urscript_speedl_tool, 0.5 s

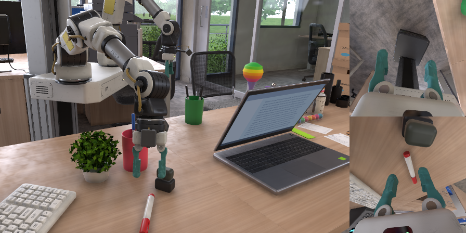R -45 345 628, 0 96 -28, 100 -1 -3, 40. L -17 263 1366, 0 100 0, -21 0 -98, 72. Camera 1171, 1 32 95, 100 -3 0

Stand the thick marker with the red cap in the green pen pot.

speedl(in_tool([0.001, 0.001, 0.002, 0.00, 0.00, 0.00]), a=5) # right
rq_move(113) # right
speedl(in_tool([0.000, 0.000, 0.003, 0.00, 0.00, 0.00]), a=5) # left
rq_move(0) # left
